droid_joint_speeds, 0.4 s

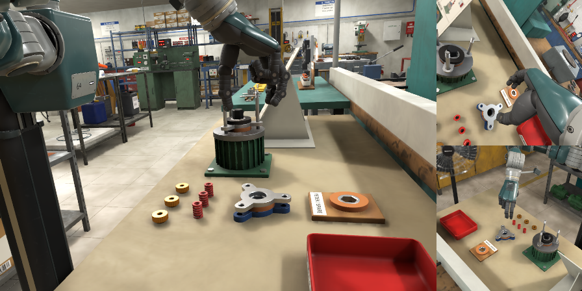R joints 111 74 -101 115 88 -61 18, 509 -239 186, -1 0 -100, 91 42 -1, 66, tips 15 6 124, 24 87 125, 6 88 125, -10 40 66, -22 39 59. Torso joints 609. Base. Camera 484 -772 264, -6 96 -28, 100 5 -7

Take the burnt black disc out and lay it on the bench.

[0.01, -0.49, 0.13, 0.23, -0.23, -0.12, 0.79, 0.30, 0.000, 0.000, 0.000, 0.000, 0.000, 0.000, 0.000, 0.000, 0.000, 0.000, 0.000, 0.000, 0.000, 0.000, 0.000, 0.000, 0.000, 0.000, 0.000]
